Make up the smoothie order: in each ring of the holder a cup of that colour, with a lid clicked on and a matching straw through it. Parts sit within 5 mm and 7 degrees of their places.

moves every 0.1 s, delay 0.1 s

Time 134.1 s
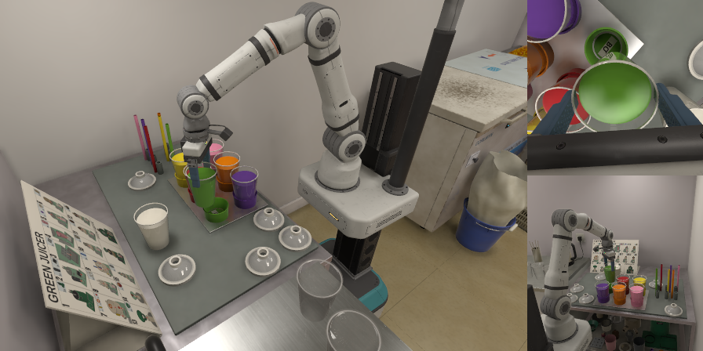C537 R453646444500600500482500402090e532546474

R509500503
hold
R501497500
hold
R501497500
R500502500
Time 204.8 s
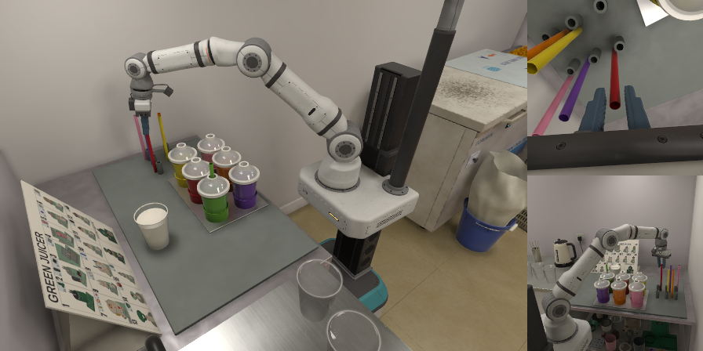C537 R393644509490599498524501403018e491574497

R500503500500500500497
hold
R500500500500500500497
hold
R500500500500501500497
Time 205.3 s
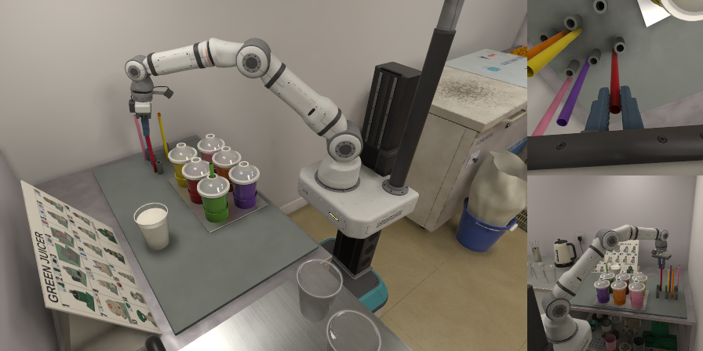C537 R393645509490600498524500403012e490574497

hold
R501499500500500500500
hold
hold
R500492500500500500496
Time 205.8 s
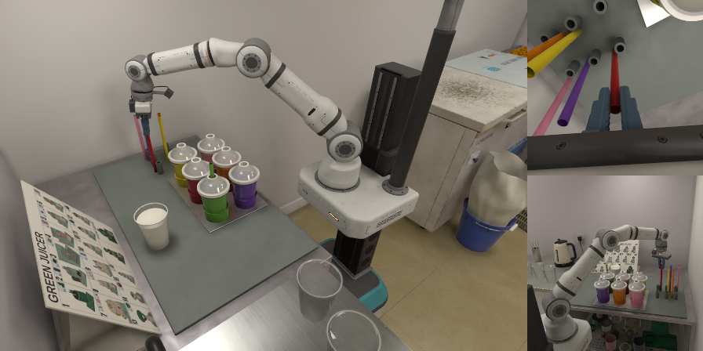C537 R393645509490600498523501403011e490574497

R500481500500500500509
R500465499
R502454497
R510450491
R519453483
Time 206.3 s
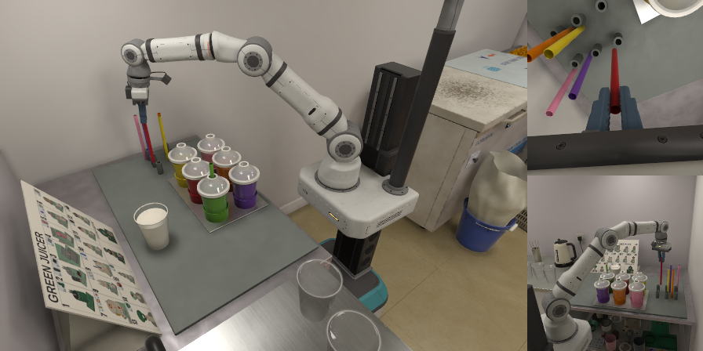C537 R394630508490599498523501403011e491573496

R527457475
R532461470
R535466468
R538469468
R540473468
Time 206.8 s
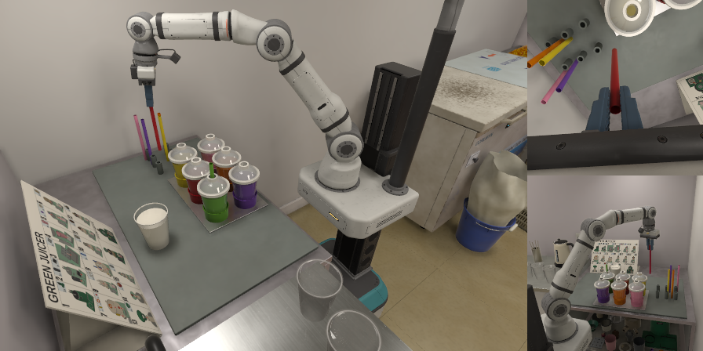C537 R408610494490599498523501403011e505560490

R542477467
R545483468
R547488469
R548492470
R546493471
